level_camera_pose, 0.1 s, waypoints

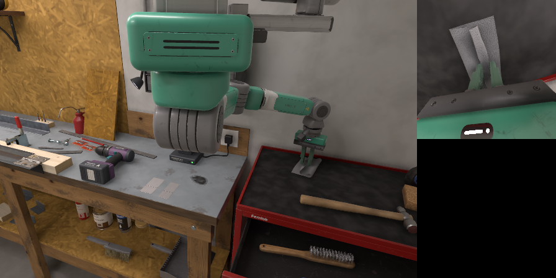R 404 505 912, 0 100 0, -84 0 54, 16. Base. Camera 585, 1 41 91, 100 -2 0
R601626478500600500416500554016 B500500500

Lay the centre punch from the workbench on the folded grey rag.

R600626478500600500415500553037
